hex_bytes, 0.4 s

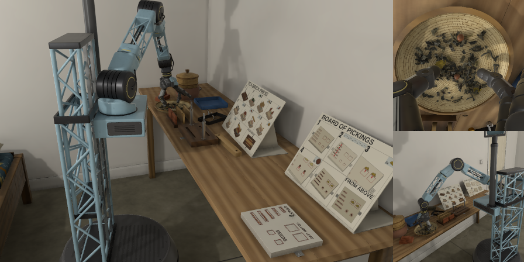R -160 700 2218, 13 99 7, 85 -15 51, 69, tips 0 -46 175, 30 122 160, 0 46 177, -30 124 157. Base. Camera 1520, 0 38 93, 100 -1 0

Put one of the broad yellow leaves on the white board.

81D6FE6C590A7D19FA8A28007DB801800800800800800800800800800800800800
